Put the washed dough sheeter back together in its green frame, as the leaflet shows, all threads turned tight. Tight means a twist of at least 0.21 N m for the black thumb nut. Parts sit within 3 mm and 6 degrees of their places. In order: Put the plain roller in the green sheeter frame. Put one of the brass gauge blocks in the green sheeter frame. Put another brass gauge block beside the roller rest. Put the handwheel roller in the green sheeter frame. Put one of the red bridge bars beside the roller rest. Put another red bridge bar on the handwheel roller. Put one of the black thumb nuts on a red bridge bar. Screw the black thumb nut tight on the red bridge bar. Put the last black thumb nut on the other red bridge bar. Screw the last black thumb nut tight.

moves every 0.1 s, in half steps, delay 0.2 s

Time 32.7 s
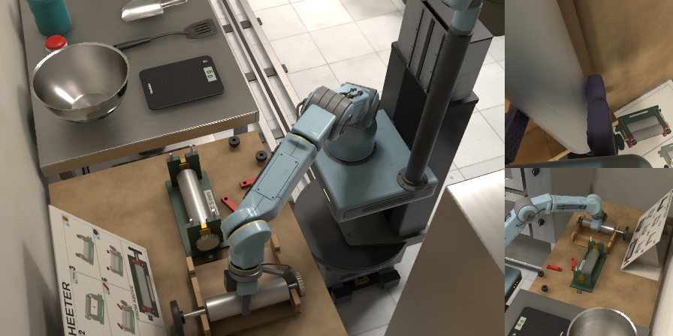C552 R494785381496590456529459413049e539728471

R498440503500502500500
R497418510502504501500
R491402518504508498500
R485394529505514496500
R474406543509522493500
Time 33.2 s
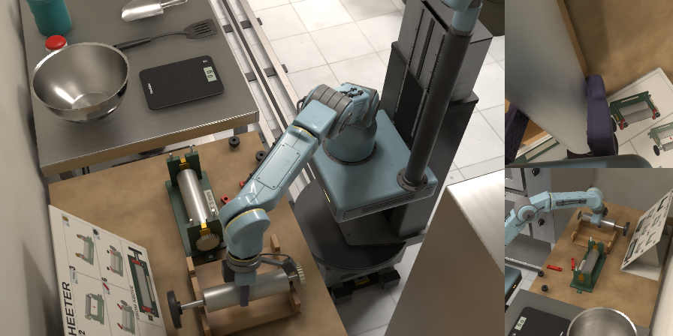C552 R493772382497591458526460412049e539727472

R468426553511528490500
R465448558513532489500
R469462560513532489500
R469474560512532491500
R466480561514534492500
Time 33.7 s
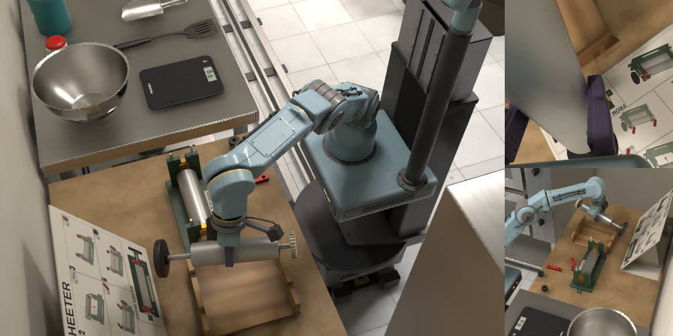C552 R486753395496594467499467406049e535726475

R466484561514534492500
R467486559513534494500
R470484561515534495500
R469482560515534495500
R467482559514534497500
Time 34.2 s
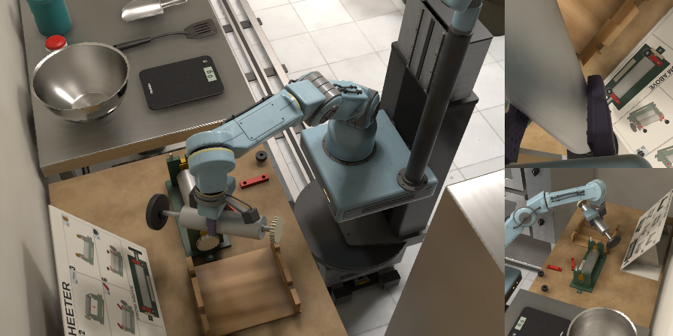C552 R477750411495598479466479408049e532724479

R469484560514534497500
R469484560514534497500
R468484562514534497500
R468484562513534498500
R469486560513534501500
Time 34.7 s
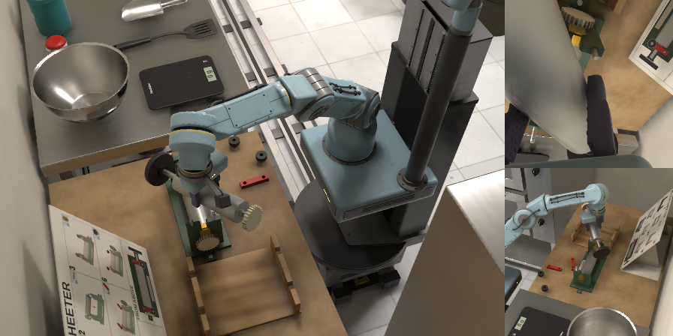C552 R467746428495600494434492425049e527724482

R470490561513536501500
R470498559513536501500e491506504
R469514560513534501500
R471534557515532502500
R478560549512528503500
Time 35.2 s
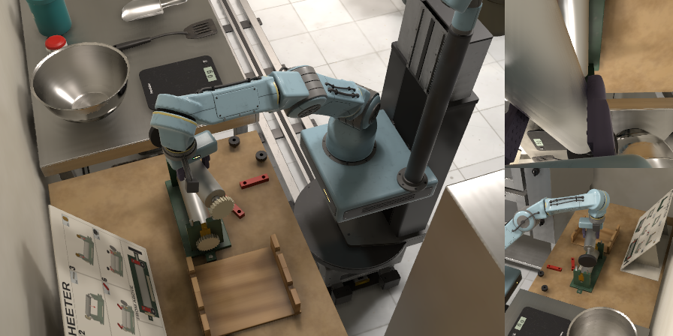C552 R459746443494600506415498448049e525724484

R486580536508520502500
R493574519506512501500
R499552509
R503526502
hold
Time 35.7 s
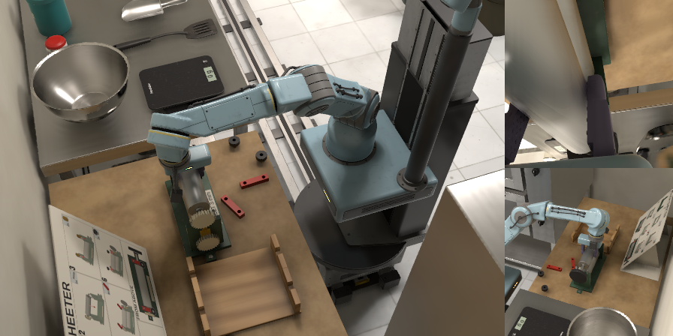C552 R454764453493599514406499466049e529722483

hold
R502494501502500497500
hold
hold
hold
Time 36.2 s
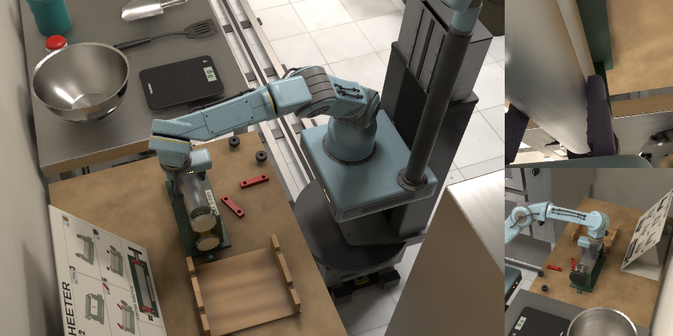C552 R454767453494599515406500466049e530722482

hold
hold
R503492502
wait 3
R502502501
R503510499
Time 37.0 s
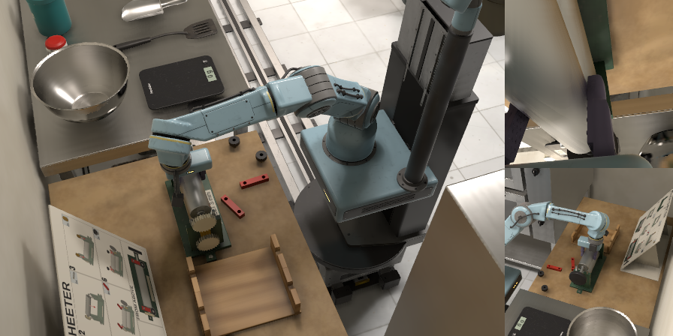C552 R454767453494599515406500466049e530722482

R503512499
R503510502504500498500
R501510503
R502512501501500498500
R502510501
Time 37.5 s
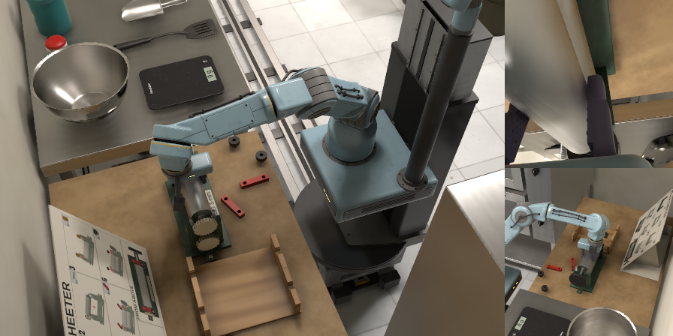C552 R454771453495599516406500466049e530722481

R502508501
R502504501
hold
hold
R502502501500500500510
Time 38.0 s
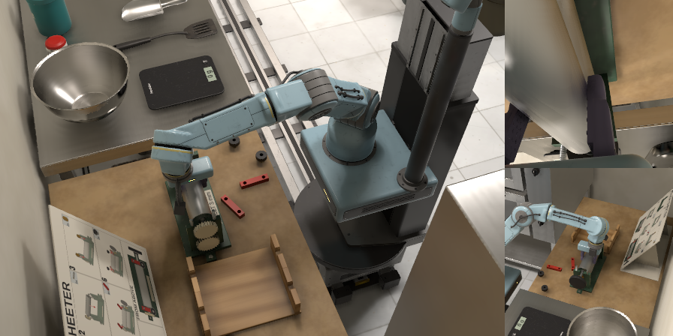C552 R454774453495599515406500466049e531723481

R502502501500500500507
hold
hold
R501490498
R499472495
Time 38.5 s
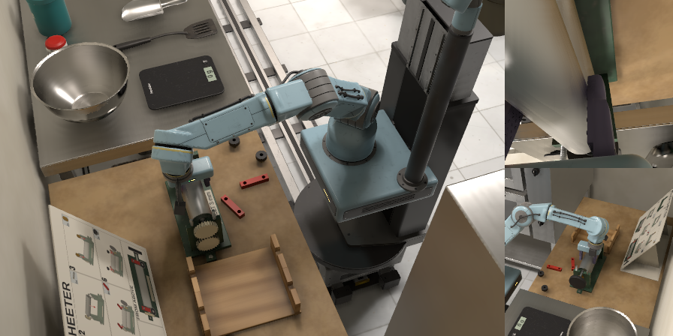C552 R455774453495599515406500466057e531723481

R502452492500498500500
R513442489498496499500
R538450490495488497474
R568476492492476493500
R588498492491468492500
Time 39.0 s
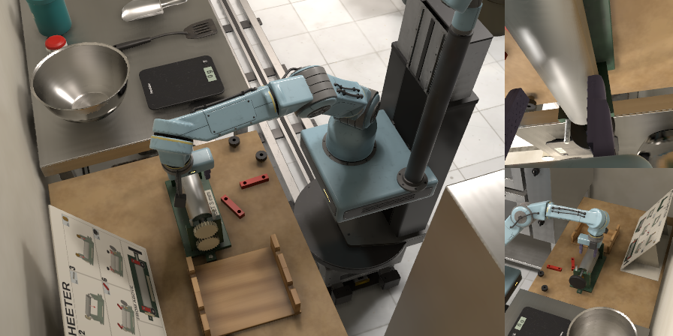C552 R457763451495599514407501463057e530722482

R591512491488468493500
R585532495490470494500
R575556496491474495500
R557576494493480496500e535486512
R537588496495486497500
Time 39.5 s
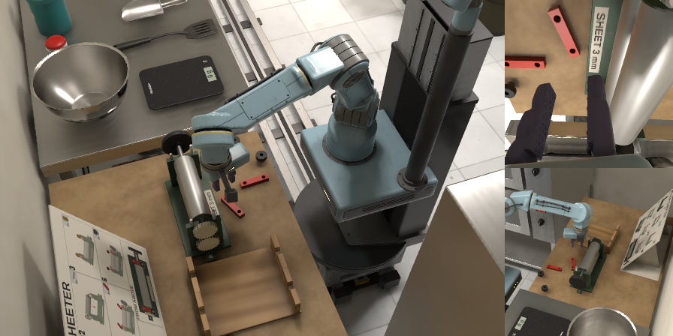C552 R479767449498600504421501439031e546709492

R520584498
R509564501498498499500
R504540500
R500518500
hold
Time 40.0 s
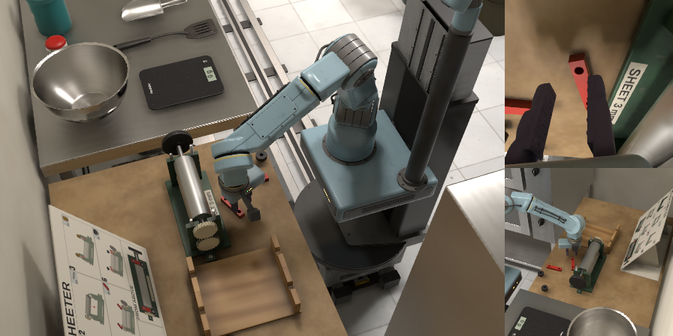C552 R487788448500600500427500432031e551708491

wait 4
R498500499
hold
hold
hold
R502518501
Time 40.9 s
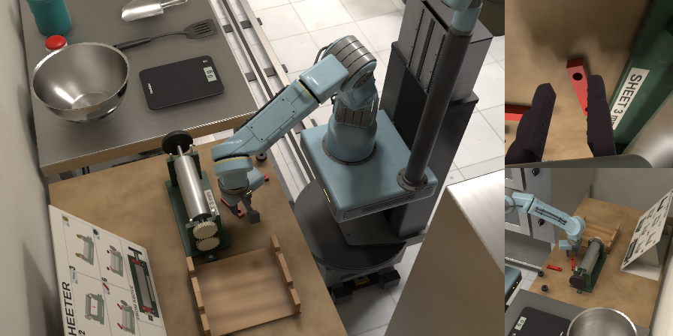C552 R487789448500600500427500432031e550709490

R503534502
R502532504
R502522504
R503512502
hold
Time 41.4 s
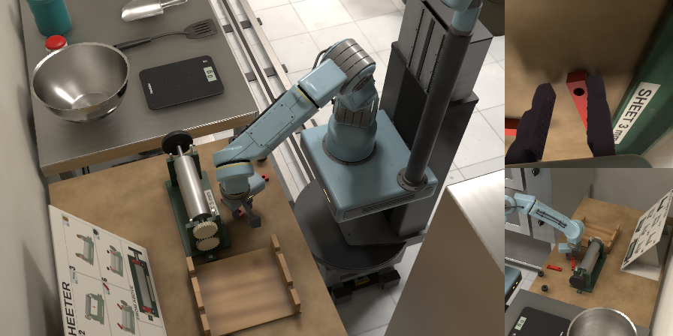C552 R487795449500600500427500432031e550710489

hold
R500500500501500498477
hold
hold
hold
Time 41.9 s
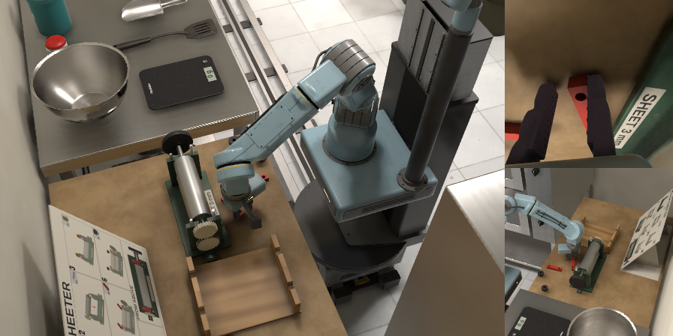C552 R488796449501600500427501432024e550710489

hold
hold
hold
hold
R498476499
R498448499500498500500
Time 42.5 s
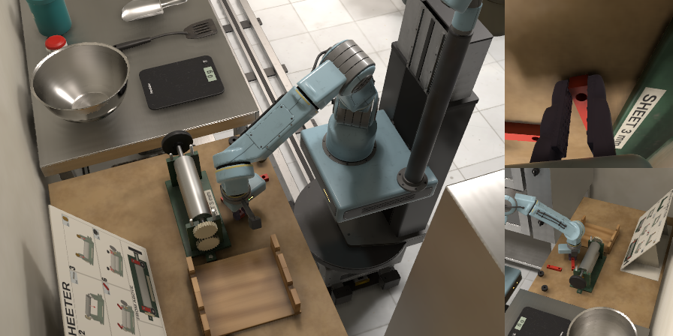C552 R488796449501600500427501432015e549710488

R499422497499492502500
R495406492502486501500
R493400484502476501500
R488406477500464500500
R486424473500454500500
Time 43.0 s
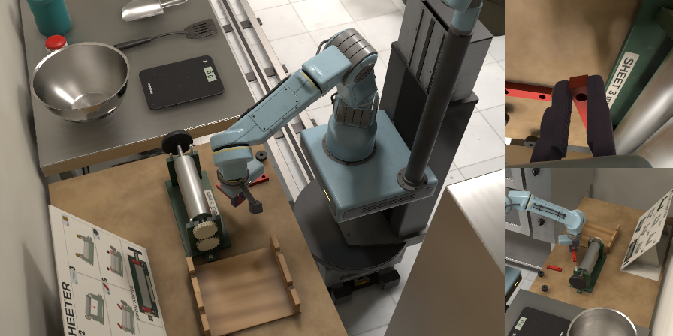C552 R487777447500600501433501426015e551707493

R483444469500446500500
R484464465501444498500
R483474466501444498500
R483482466500444500500
R484486467500444500500
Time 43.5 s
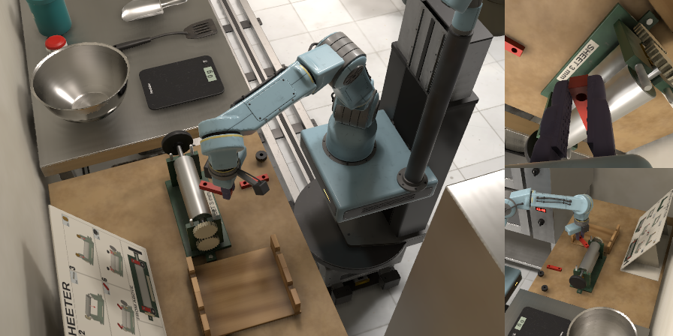C552 R483760439500600501474501404015e545709493

R484490467500444500500
R485492470498448499500
R489496475498460499500
R490504482500470500500
R496504491500484500500
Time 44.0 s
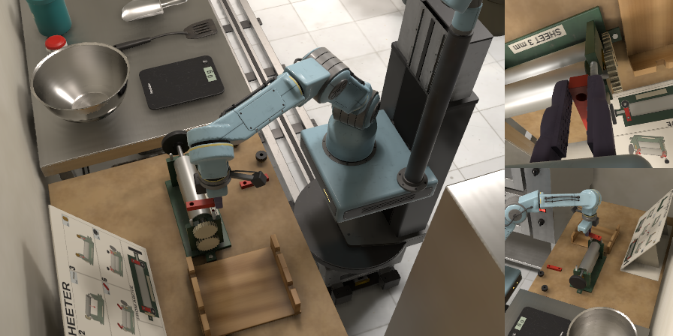C552 R479757431500600501524501403015e536715488

hold
hold
hold
R500508500
R500516500499500502500
R500520500
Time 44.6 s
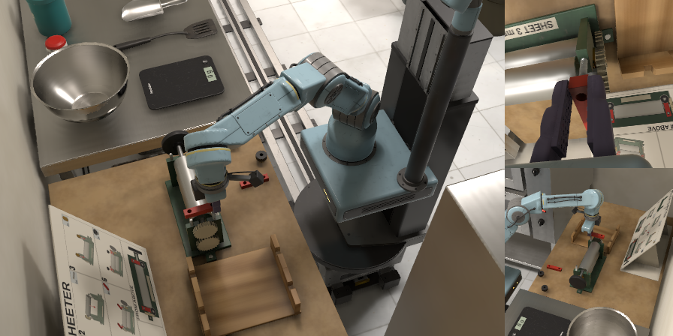C552 R478758429500600501534501406015e534717486

R500518500
R500518500
R500518500
R500518500
R500518500e507502492
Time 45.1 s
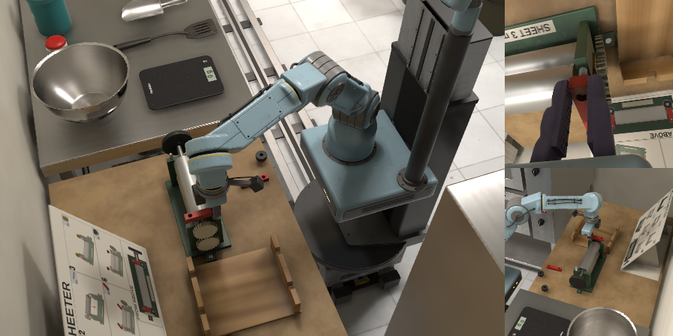C552 R478763429500600501534501406015e535716487

R500518500
R501516498
hold
hold
R500500500
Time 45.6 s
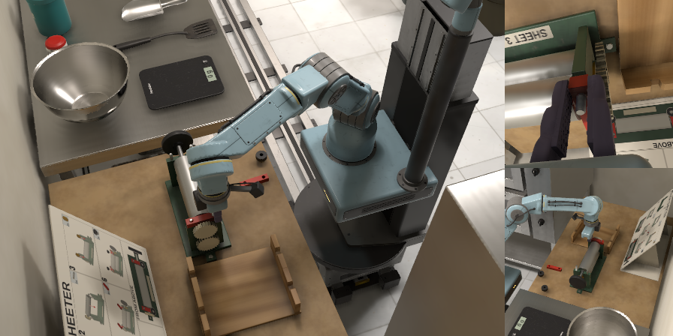C552 R478767429500600501534501406015e536717486

hold
R500500500500502500510
R500500500500502500508
R500500500500500500500
hold
R500498500
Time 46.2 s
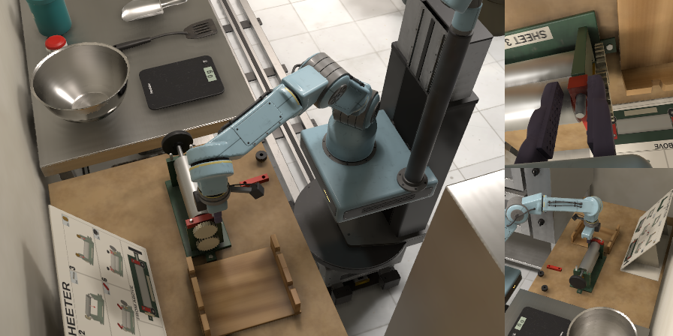C552 R478768429500600501533501406023e536717485

R501480498
R504460500
R517448522
R530452551500498500508
R541478571
R544512578500496500500
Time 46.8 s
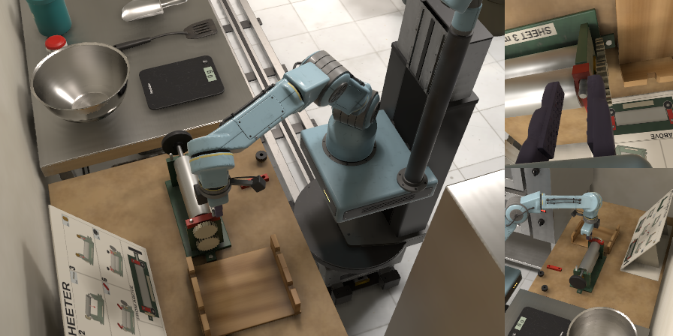C552 R479761430500600501533501406023e537715488

R547528581
R549530585500498500500
R549532585
R547534586501498498500
R546540583501496498500
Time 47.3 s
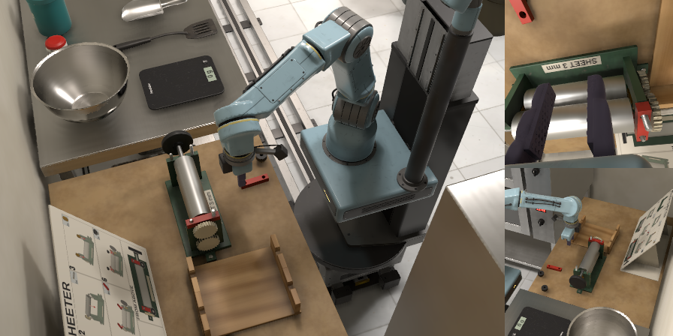C552 R492763452499600500536500407031e550700508

R544550575
R534568560
R522582541500498500500
R511576521
R504554509
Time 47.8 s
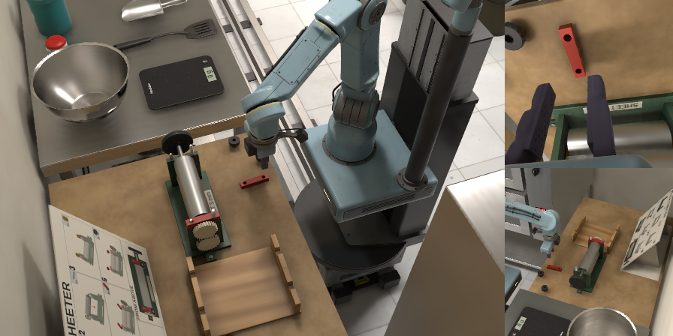C552 R504776473500600500538500407031e558695525

R501530503
hold
hold
R500500500
R500502500
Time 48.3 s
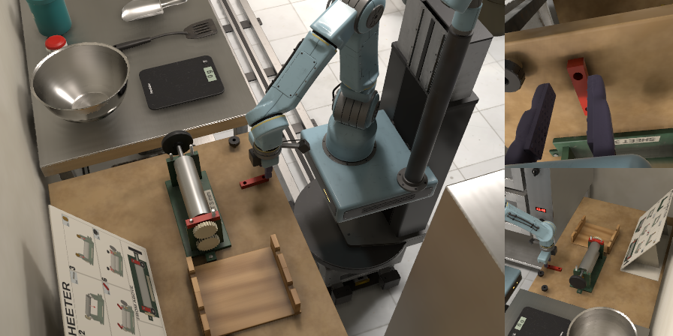C552 R506789476500600500539500408031e557695523

R500518500
R499534502502500501500
R498534503
R497524505
R498512503
hold
